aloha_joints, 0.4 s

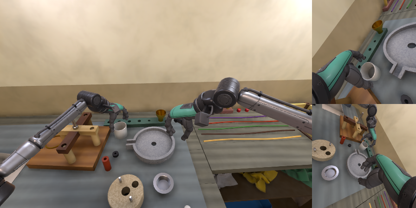R joints 72 57 -66 117 76 -63 7, 468 -106 193, 0 0 -100, 64 77 0, 28, tips 15 25 125, 24 68 125, 6 68 125, -10 40 66, -22 40 59. L joints 59 26 -48 69 53 -61 -3, 652 134 91, 0 0 -100, -86 50 0, 81, tips 15 1 124, 24 -95 125, 6 -94 126, -10 -40 66, -21 -39 59. Torso joints 279. Base. Head -4 29. Camera 130 -6 552, 83 -6 -56, -7 -100 1
[1.038, 0.458, -0.833, 1.199, 0.929, -1.065, -0.053, 0.84, 0.015, 0.001, 0.124, 0.024, -0.095, 0.125, 0.006, -0.094, 0.126, -0.010, -0.040, 0.066, -0.021, -0.039, 0.059, 1.252, 0.990, -1.145, 2.036, 1.333, -1.095, 0.122, 0.30, 0.015, 0.025, 0.125, 0.024, 0.068, 0.125, 0.006, 0.068, 0.125, -0.010, 0.040, 0.066, -0.022, 0.040, 0.059, 0.279, 0.000, 0.000, 0.000, -0.068, 0.508]

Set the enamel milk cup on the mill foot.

[1.031, 0.452, -0.834, 1.185, 0.926, -1.051, -0.061, 0.84, 0.015, 0.001, 0.125, 0.024, -0.095, 0.126, 0.006, -0.095, 0.126, -0.010, -0.040, 0.066, -0.021, -0.039, 0.059, 1.252, 0.990, -1.145, 2.035, 1.333, -1.095, 0.122, 0.30, 0.015, 0.026, 0.124, 0.024, 0.068, 0.125, 0.006, 0.068, 0.125, -0.010, 0.040, 0.066, -0.022, 0.040, 0.059, 0.279, 0.000, 0.000, 0.000, -0.068, 0.510]
